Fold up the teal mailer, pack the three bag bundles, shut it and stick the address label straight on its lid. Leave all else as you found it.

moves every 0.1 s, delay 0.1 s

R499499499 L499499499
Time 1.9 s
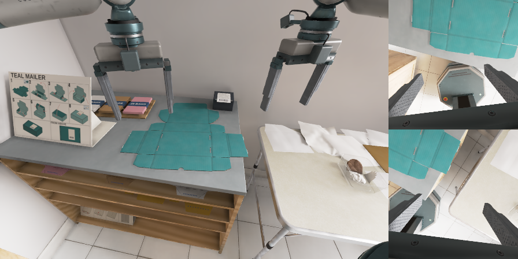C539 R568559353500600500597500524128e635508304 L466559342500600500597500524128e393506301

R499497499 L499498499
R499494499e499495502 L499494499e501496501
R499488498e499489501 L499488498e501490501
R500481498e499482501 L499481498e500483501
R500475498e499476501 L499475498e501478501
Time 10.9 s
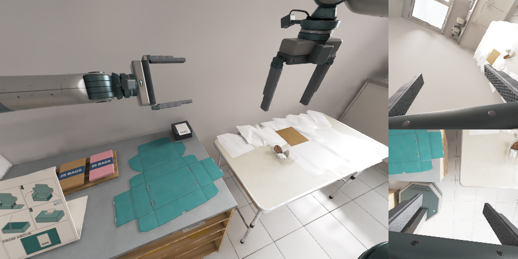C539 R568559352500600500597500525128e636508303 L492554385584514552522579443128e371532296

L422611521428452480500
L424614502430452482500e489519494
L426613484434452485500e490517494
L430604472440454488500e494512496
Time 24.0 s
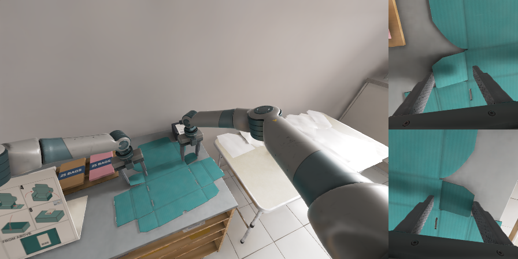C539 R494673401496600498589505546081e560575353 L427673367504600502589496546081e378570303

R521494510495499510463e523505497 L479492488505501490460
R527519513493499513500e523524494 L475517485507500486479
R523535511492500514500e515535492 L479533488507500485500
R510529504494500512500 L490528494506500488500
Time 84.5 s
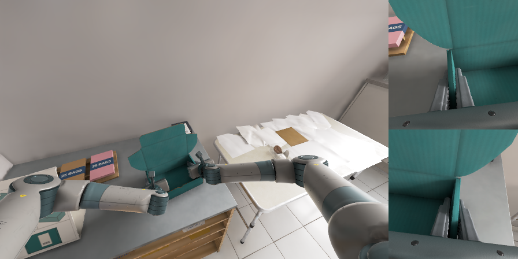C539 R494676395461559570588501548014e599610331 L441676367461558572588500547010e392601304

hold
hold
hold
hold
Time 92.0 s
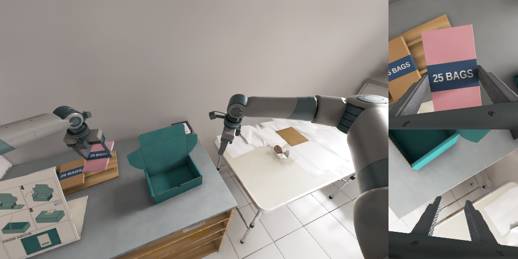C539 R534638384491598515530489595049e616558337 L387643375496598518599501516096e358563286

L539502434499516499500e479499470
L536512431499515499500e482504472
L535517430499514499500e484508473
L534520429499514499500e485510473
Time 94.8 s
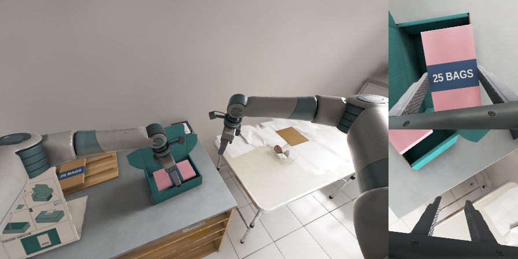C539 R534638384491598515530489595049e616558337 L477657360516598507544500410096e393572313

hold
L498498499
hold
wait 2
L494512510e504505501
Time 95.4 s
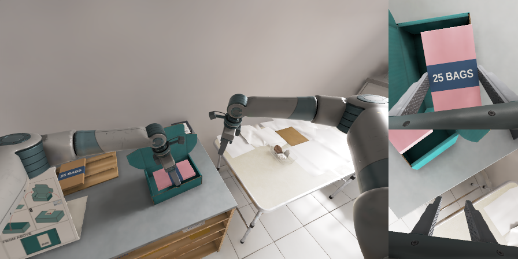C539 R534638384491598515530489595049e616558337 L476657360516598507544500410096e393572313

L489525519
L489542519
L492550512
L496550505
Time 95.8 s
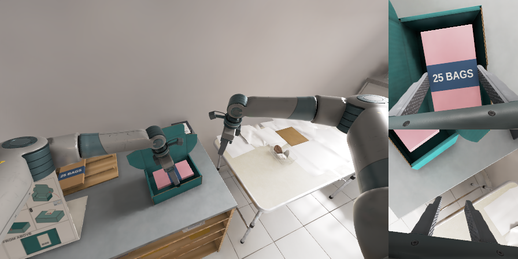C539 R534638384491598515530489595049e616558337 L474665365516598507544499410096e395575313

L497543501
L499529500
L499515499501500500523
hold
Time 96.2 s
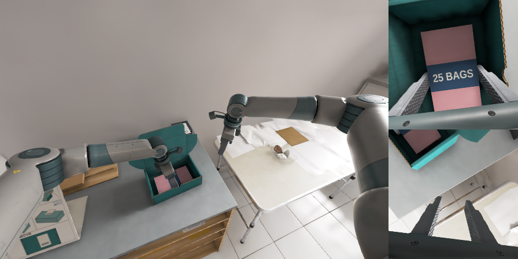C539 R534638384491598515530489595049e616558337 L473678366516598507544499410097e397584312

L499501499
hold
L499497499
L499481499e498486503
L499463499
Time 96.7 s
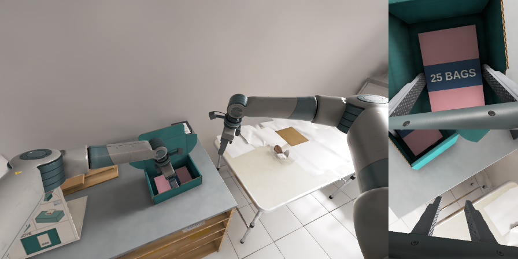C539 R534638384491598515530489595049e616558338 L473679366516598508544500410119e398585312

L499447499
L501442496
L505447488
L506457478499498500500
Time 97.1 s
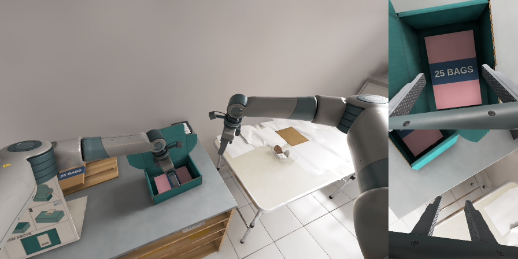C539 R534638384491598515530489595049e616558337 L473666366516598508544500410119e395577313

L488472468499492500500
L466484463499484500500e461488480
L447491461500478500500
L438495460500475500500
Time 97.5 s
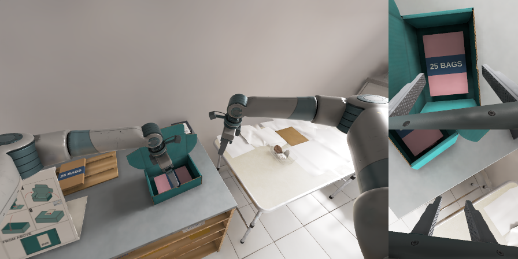C539 R534638384490598514530489595049e616558337 L471655358515598509550500413119e388570311

L435497459499474500500
L435498459499473500500
L435498459499473500500e446497450
L435498459499473500500e450496448
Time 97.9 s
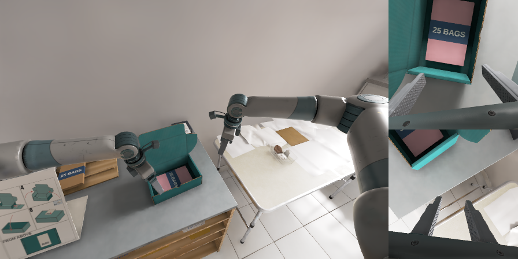C539 R534638384491598515530489595049e616558337 L452654346512598513572500430119e371569298

L434497459499474500500e453496445
L435497460499474500500e456496443
L437496467500474500500e462496445
L440494479500474500503
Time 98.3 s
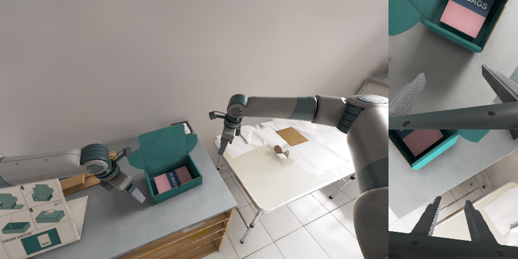C539 R534638384491598515530489595049e616558338 L432653334509598515589499454119e355568281

L443490500500476501500
L447486522499479501503
L453482542499482501500
L459481555499485500500e506489513
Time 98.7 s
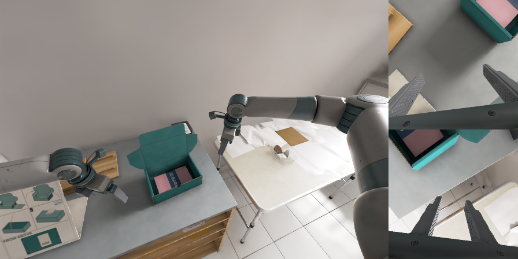C539 R534638384491598515530489595049e616558338 L413651332504598517598500479124e346566268

L464479562500486500500e512489523
L466479565501487500503e516489529
L466479565501487501500
L464481564501486501500
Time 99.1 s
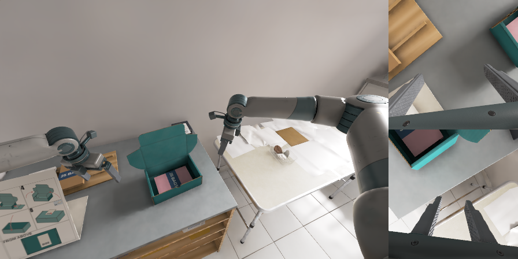C539 R534638384491598515530489595049e616558338 L401646350502599516600499495127e349562272

L456486558501486501500
L447495548501485501500
L437505532501485501500e507505509
L431514518501485501500e502508502
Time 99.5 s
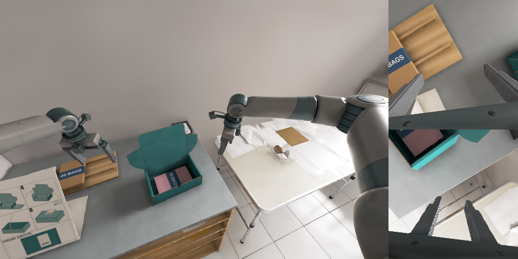C539 R534638384491598515530489595049e616558337 L388641369499599516600499510127e354561280

L427520506501485501500e498511497
L426524500501485501500e497514495
L425525498501486501500e498515495
L427527497501487501500e501517500
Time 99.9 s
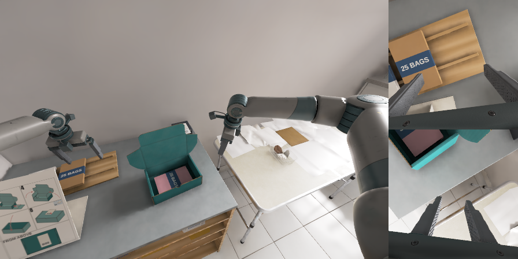C539 R534638384491598515530489595049e616558338 L367646374496599516597499526127e354563280

L431529497501488501500e504519503
L439530497500488501500e509520507
L457523497500491501500e509516509
hold
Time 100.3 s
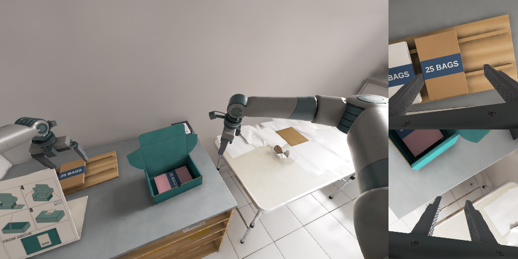C539 R534638384491598515530489595049e617558338 L345655373494599515592499539127e354568279

L491505498
hold
hold
hold
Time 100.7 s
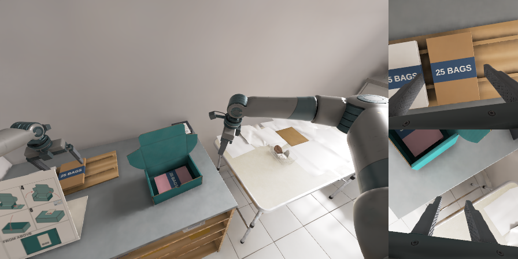C539 R534638384491598515530489595049e616558337 L339659373493599515590500543127e355570280

L500520499
L500538499
L500549498500499500500
L501544499
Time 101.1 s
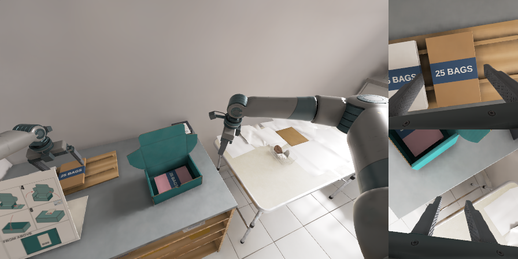C539 R534638384491598515530489595049e616558338 L338663373493599515590500543127e356573281

L501530498
L501515499
hold
hold
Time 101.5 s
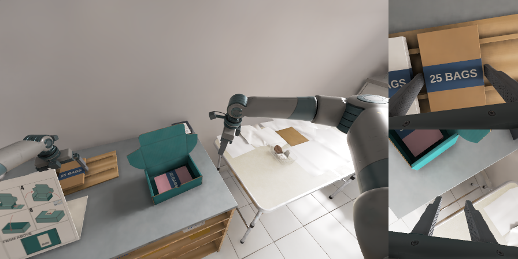C539 R534638384491599515530489595049e617558337 L339675373493599515590500544127e359580283

hold
L501499499500500500468
hold
hold
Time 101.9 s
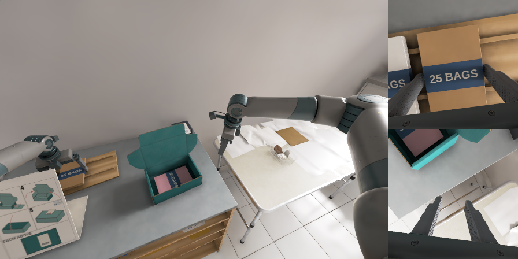C539 R534638384491598515530489595049e616558338 L338675373493599515590500544114e359580283

hold
L501497498
L500489498
L501477499
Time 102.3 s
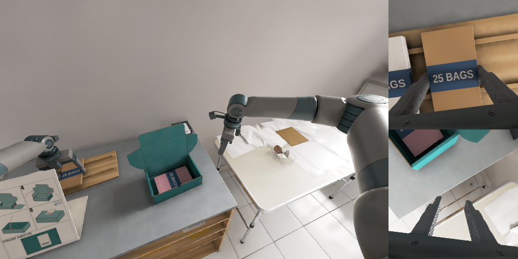C539 R534638384491598515530489595049e616558337 L339675373493599515590500544097e359580283

L505459499501501500500e490477495
L512445499501503500500e487469493
L529442500500506500500e489467494
L546448499500509500500e492472497
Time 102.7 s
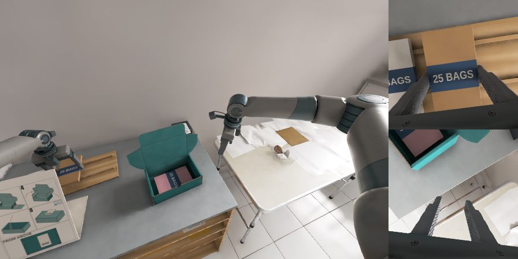C539 R534638384491599515530489595049e617558337 L340666373493598516590500543096e356574281

L560458500500511500500e496478499
L567465500500512500500e500484504
L571469500499513499500e504486508
L572471500499514499500e507487512
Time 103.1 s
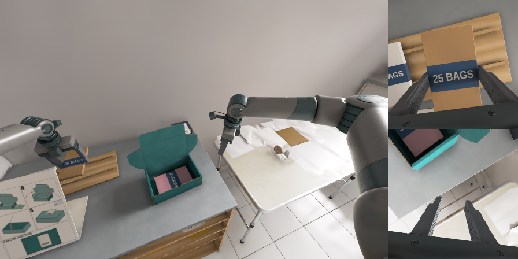C539 R534638384491598515530489595049e616558338 L355652374494598517594500533096e353566279

Re496497502 L573472497500514499500e507486512
L573475491500515499500
L569482478500515500500
L563491465500515500500
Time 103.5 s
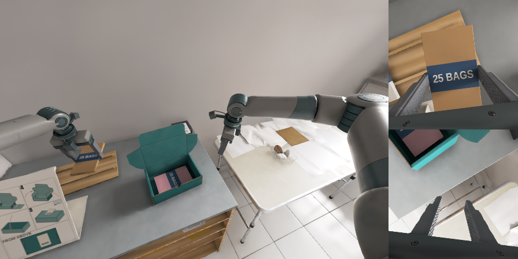C539 R534637384491598515530489595049e616557337 L377643373497598517598500519096e354561281

L553502451500515499500
L543510441499514499500
L537515435499514499500e484507474
L534518432499513499500e485508474
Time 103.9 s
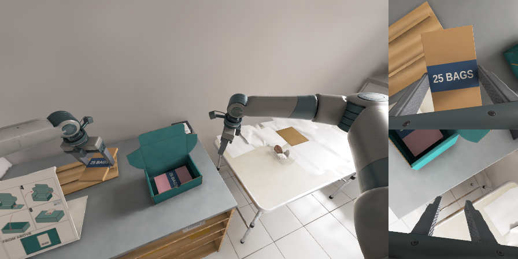C539 R534638384491598515530489595049e616557338 L395642361499598518600500503096e351561277

L533519431499513499500e486509474
L535519433499513499500e489509479
L540518441499515499500
L547517453500518499500
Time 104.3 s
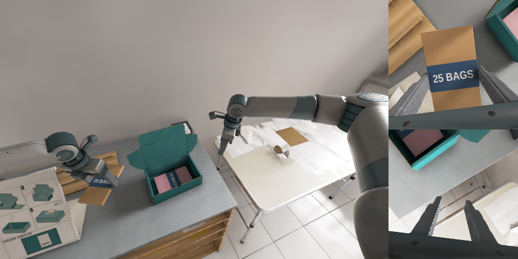C539 R534638384491598515530489595049e616557338 L406648341502598517599500489096e347564269

L553514474500521500500
L557511495500524500500
L560507514499525500500
L562505526499526500500e538504555
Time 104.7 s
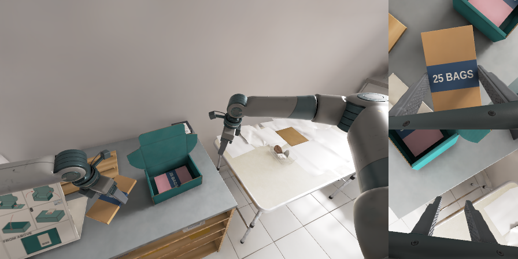C539 R534638384491598515530489595049e616557338 L421653330505598517595500468096e349567273

L564503533500526499500e544502557
L564502536500526499500
L565502537500526499500
L564502537501526500500
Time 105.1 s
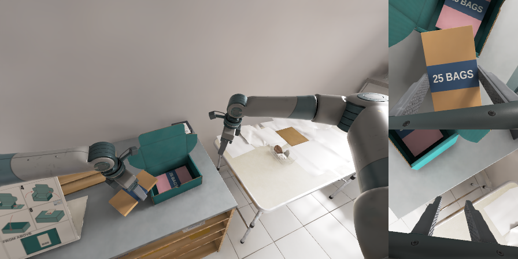C539 R534638384491599515530489595049e616557338 L440655339510599514582500443096e361568289

L565503537501526500500
L564503537501526500500e559504544
L563502537501526499500e560504540
L559502534501524499500e558503535
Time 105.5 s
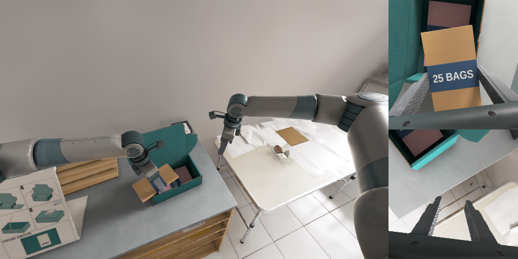C539 R534638384491598515530489595049e616557338 L460656351513599510563499422096e378570305

L543501524501517499500e543504524
L524500513
L509498505501504500500
hold
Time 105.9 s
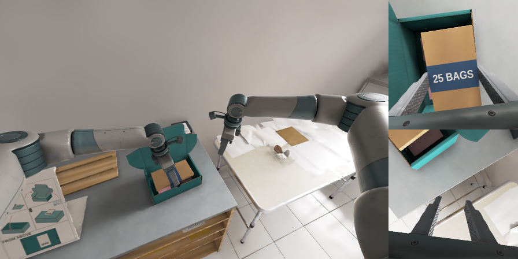C539 R534638384491598515530489595049e615557337 L475657360516599507545499411096e393570313

hold
L499499499
L499501500
L494511508
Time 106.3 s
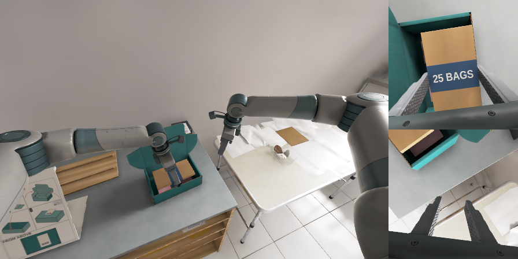C539 R534638384491598515530489595049e616557338 L476657361516599507544500410096e394570314

L490522516
L490535516
L493541511
L497541505
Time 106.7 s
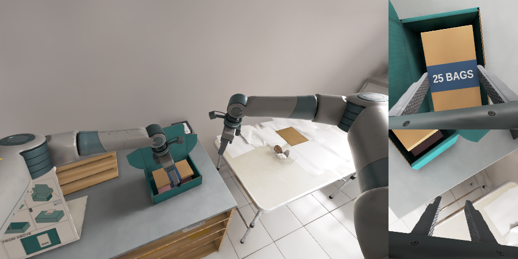C539 R534638384491598515530489595049e616557338 L474662364516599507544499410096e395574314

L498535501
L499523500
L499512499501500500523
L499504499
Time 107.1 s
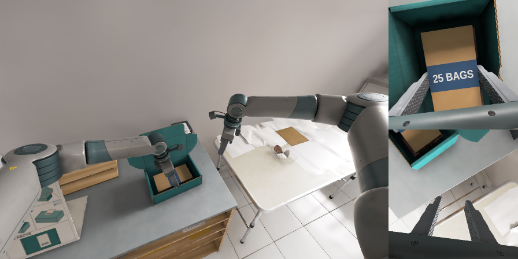C539 R534638384491598515530489595049e616557337 L473674366516599507544499410096e397581313

hold
hold
L500497499
L500484499e499489502
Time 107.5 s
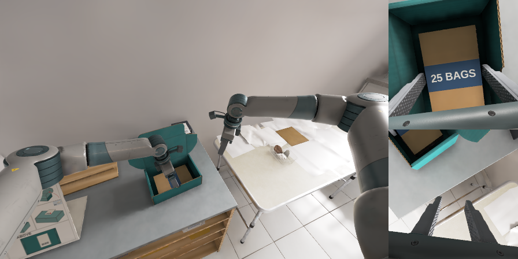C539 R534638384491598515530489595049e616557338 L473675366516598508544500410119e397582313

L499469499e496480503
L499456499e495473504
L500452497e494473503
L504455488e494475502
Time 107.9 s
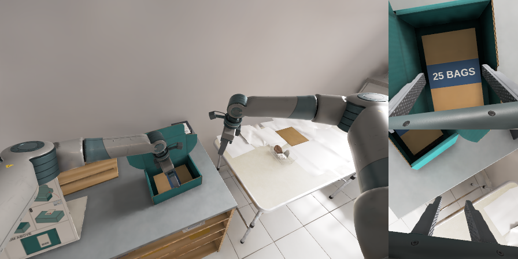C539 R534638384491598515530489595049e616557337 L473669366516598508544500410119e396578313

L505462478499499500500e491480499
L489473468499492500500e476484490
L467484463500484500500e460490479
L447492460500478500500e446494468
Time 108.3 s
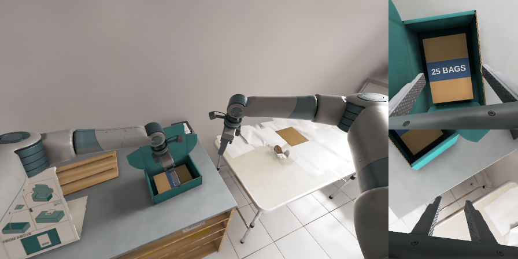C539 R534638384491598515530489595049e616557337 L474656361515598508546500411119e392570313

L437496459500475499500e443496462
L435497459499474499500
L435497459499473500500
L435497459499473500500
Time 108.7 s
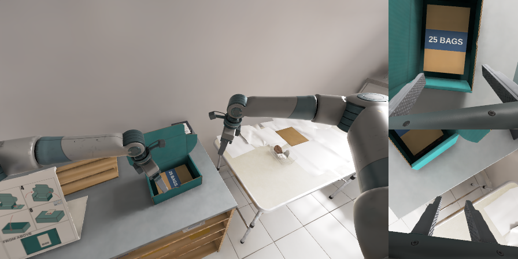C539 R534638384491598515530489595049e616557338 L457654349513598512566500425119e375568302

L435497459499473500500
L434497459499474500500
L435497461499474500500e456497443
L437496468500474500500e462493446
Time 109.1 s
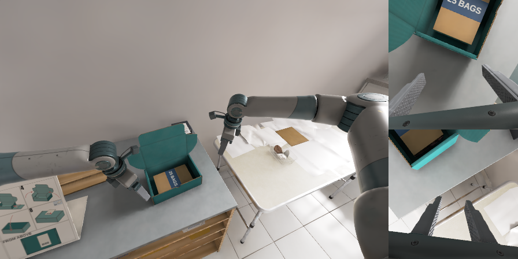C539 R534638384491598515530489595049e616557338 L437653337510598515585500448119e358568285

L440494479500474500503
L443490501500476501500
L446486523499479501500
L453482543499482501500
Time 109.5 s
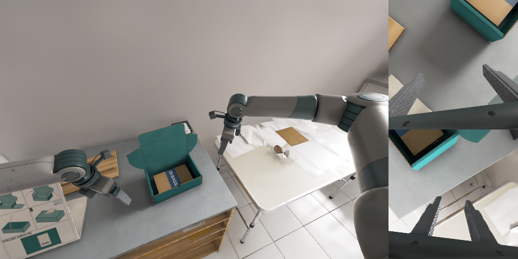C539 R534637384491598515530489595049e616557338 L417652330505598517596499473122e347565270

L459480556499484500503
L464479563500486500500e513490524
L466479566500487500500e517489530
L466479566501487501500
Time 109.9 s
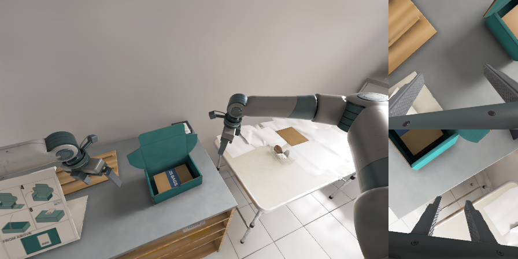C539 R534638384491598515530489595049e616557338 L403647345502599516600499492125e348562271

L464481564501487501503
L455487556501486501500
L446493547501486501500
L436503531501487501500e506504508
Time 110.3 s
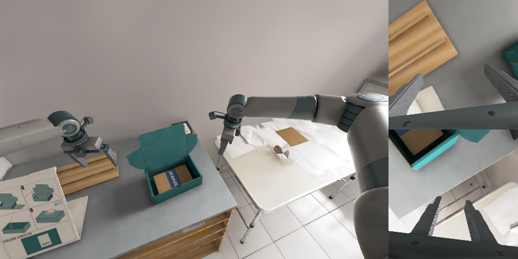C539 R534638384491598515530489595049e616557338 L392641365500599516600499506128e353560280

L430511518501488501500e501507500
L425516507501489501500e497509495
L424519501501489501500e497512495
L424521498501489501500e498514496
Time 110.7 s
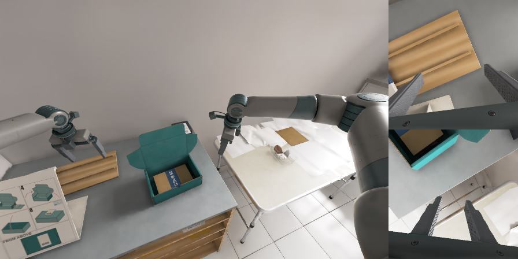C539 R534638384491598515530489595049e616557337 L372643374497599516598500519128e354562281

L425521497501489501500e500515498
L425521497501490501500e504516505
L425521497501490501500e508517510
L425519495500490501500
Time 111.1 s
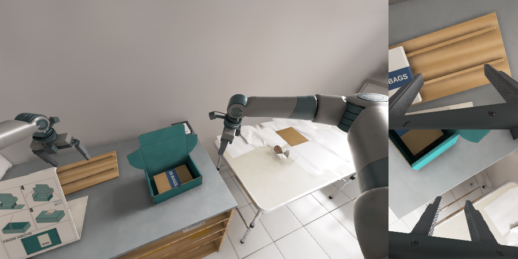C539 R534638384491598515530489595049e616557338 L348650374496599516595499530128e353566279

L426518490500490501500
L429513479500492501500
L433509468501494501500
L441506458
